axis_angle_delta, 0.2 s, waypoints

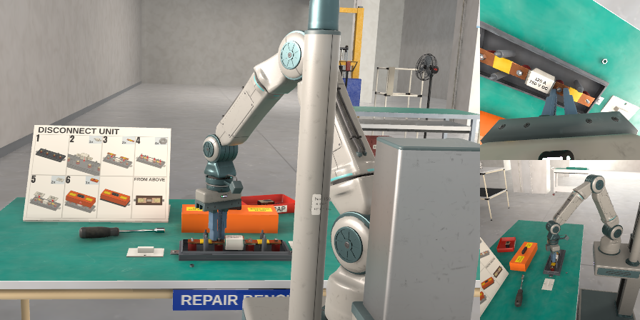R 444 255 898, 0 1 -100, -49 87 1, 13. Base. Camera -860 358 1339, 98 -12 -18, -11 -99 4

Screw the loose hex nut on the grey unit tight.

position: -0.1 0.1 0.0; rotation: -0.03 0.00 1.00 16.3; gripper: 2.4
base: 0.0 0.0 0.0
